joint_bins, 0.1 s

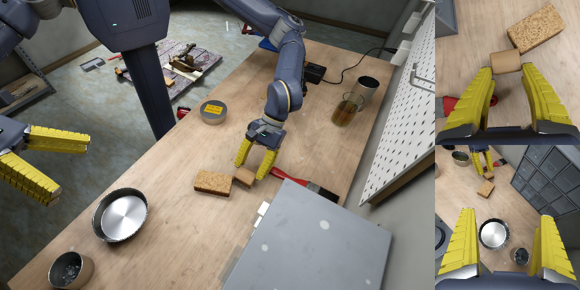R joints 47 59 -31 112 -109 73 -53, 614 -283 256, 48 67 -57, 87 -42 24, 110. L joints 63 33 -70 85 -119 71 -44, 696 101 34, 21 -52 -83, -93 -37 0, 56. Camera 957 -143 626, -53 28 -80, 50 87 -3

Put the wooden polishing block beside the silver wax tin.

128 128 128 128 128 128 128 255 130 129 128 132 127 130 131 108
